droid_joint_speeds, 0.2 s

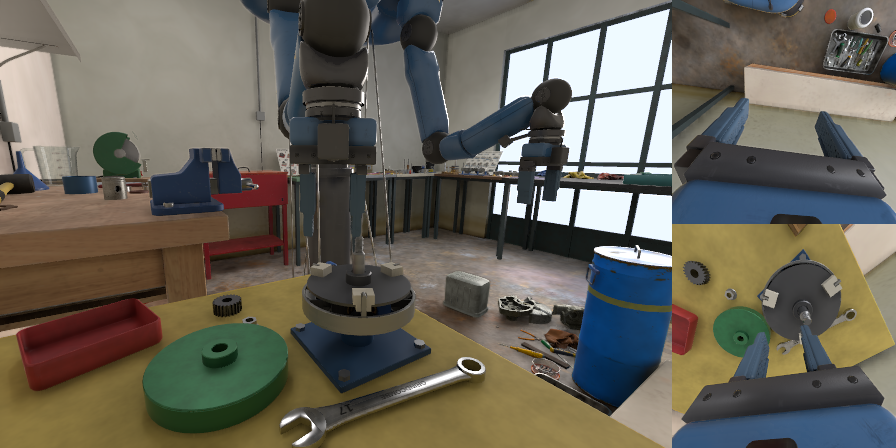R joints 16 28 80 -1 -108 12, 578 -358 170, 0 -1 -100, 47 88 -1, 46. L joints 3 12 104 0 -115 -3, 493 237 163, 0 0 -100, 0 100 0, 94. Torso joints 834. Base. Camera 906 -532 248, -86 47 -20, 48 88 1

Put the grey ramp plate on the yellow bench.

[-0.24, -0.05, 0.08, 0.00, -0.03, 0.24, 0.51, -0.01, 0.00, 0.00, 0.00, 0.00, 0.01, 0.00, 0.000, 0.000, 0.000, 0.00]
